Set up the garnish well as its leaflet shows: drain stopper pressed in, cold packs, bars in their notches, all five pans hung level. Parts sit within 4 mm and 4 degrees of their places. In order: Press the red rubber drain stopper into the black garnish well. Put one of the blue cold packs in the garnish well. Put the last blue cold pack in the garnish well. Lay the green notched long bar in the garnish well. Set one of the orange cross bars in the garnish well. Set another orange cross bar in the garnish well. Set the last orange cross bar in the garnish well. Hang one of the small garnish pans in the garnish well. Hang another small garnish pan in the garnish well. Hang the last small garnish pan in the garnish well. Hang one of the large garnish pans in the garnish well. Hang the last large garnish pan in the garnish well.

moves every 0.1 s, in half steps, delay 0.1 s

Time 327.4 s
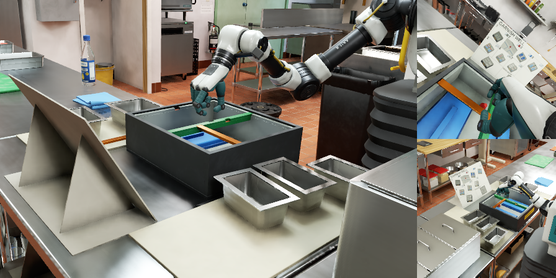C520 R504580523502600497428499430017t517524607i517570608m506544574r490540566l479539560e580567582

B487470518
B486468519
B485467519
B485466520
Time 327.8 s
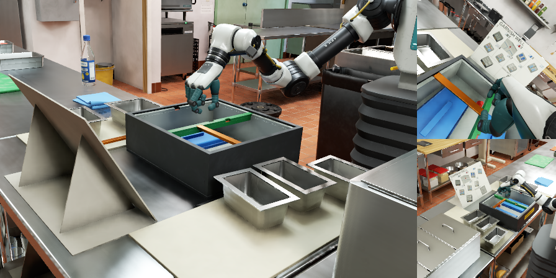C520 R501580527502600497432499426017t517524607i517570608m506544574r490540566l479539560e573567590

B484464521
B484464521
B483463522
B483461523
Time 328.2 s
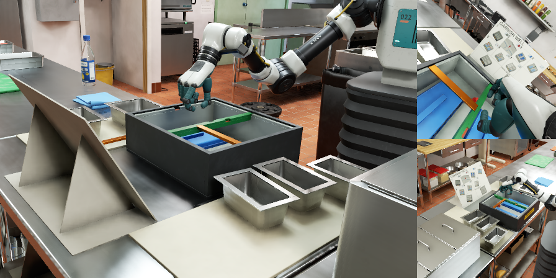C520 R496579532503600497437499422017t517524607i517570608m506544574r490540566l479539560e564567599

B483460524
B482460524
B481459525
B482458525
